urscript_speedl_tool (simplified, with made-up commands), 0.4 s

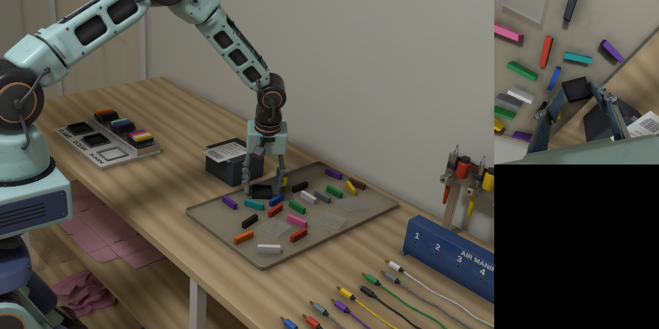R 81 740 1351, 0 98 21, -100 1 -2, 63. Base. Camera 1533, 3 45 89, 100 -6 0

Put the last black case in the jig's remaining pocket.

speedl(in_tool([0.000, 0.000, 0.000, 0.00, 0.00, 0.00]), a=5)
rq_move(168)
set_base([0.000, 0.000, 0.000])
